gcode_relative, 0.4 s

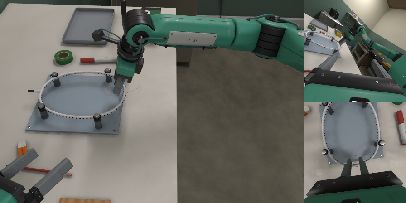R 723 -75 853, 25 19 -95, 63 -78 1, 24. L 586 242 965, 11 -99 -7, -89 -13 44, 110. Camera 219 363 1467, 45 -53 -72, -76 -65 0

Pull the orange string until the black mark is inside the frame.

T1 G91 G1 X-0.4 Y-0.8 Z-2.9 A0.2 B0.3 C0.2 S24.0
T2 G91 G1 X0.0 Y-0.1 Z0.0
